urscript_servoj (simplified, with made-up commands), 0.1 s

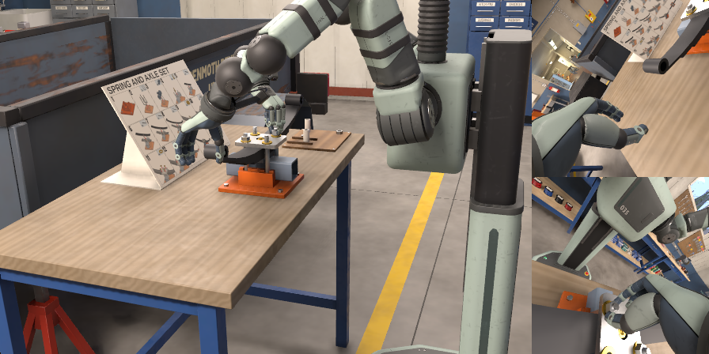R joints 129 12 43 83 20 -77 -134, 440 -48 942, -3 2 -100, -82 57 3, 7, tips 12 25 104, 13 52 105, 6 37 62, -9 34 55. L joints 168 10 -44 116 -36 -22 -37, 433 381 998, 0 -1 -100, -97 25 0, 40, tips 37 -22 103, 17 -75 105, 6 -75 107, -11 -74 102. Torso joints 633. Base. Camera -108 1451 1388, 34 -88 -34, -94 -35 -3
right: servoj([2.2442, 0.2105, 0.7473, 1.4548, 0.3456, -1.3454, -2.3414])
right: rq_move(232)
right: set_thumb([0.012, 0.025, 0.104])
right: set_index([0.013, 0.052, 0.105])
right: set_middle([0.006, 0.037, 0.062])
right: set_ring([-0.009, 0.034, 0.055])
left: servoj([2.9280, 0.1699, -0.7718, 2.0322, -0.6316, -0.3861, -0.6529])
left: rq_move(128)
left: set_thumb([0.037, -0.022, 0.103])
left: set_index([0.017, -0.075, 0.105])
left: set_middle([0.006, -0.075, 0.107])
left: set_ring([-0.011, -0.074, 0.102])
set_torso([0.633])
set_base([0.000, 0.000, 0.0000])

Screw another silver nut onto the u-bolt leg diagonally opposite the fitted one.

right: servoj([2.2148, 0.4516, 0.9230, 1.6583, 0.4544, -0.9961, -1.9970])
right: rq_move(255)
right: set_thumb([0.014, 0.042, 0.098])
right: set_index([0.016, 0.034, 0.098])
right: set_middle([0.006, 0.037, 0.059])
right: set_ring([-0.009, 0.034, 0.053])
left: servoj([2.9284, 0.1688, -0.7717, 2.0341, -0.6314, -0.3849, -0.6533])
left: rq_move(129)
left: set_index([0.016, -0.074, 0.105])
left: set_middle([0.006, -0.074, 0.107])
left: set_ring([-0.011, -0.075, 0.103])
set_base([0.000, 0.000, -0.0003])
